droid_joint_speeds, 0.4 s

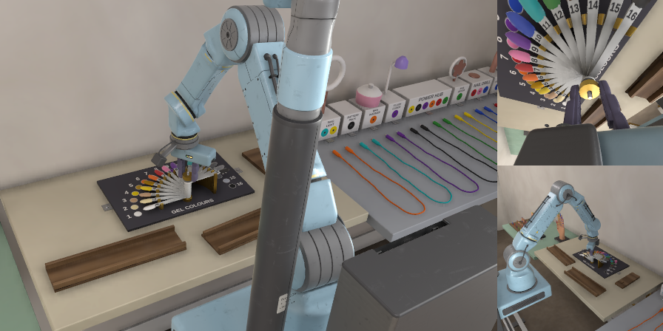R joints 6 39 8 107 -20 40 51, 559 -1 887, 0 0 -100, -80 -59 0, 25. Torso joints 523. Base. Camera -444 513 1679, 68 -48 -56, -53 -84 8

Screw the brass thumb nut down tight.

[-0.29, 0.00, -0.46, -0.02, 0.53, -0.01, 1.38, 1.00, 0.003, 0.000, 0.000, 0.000]
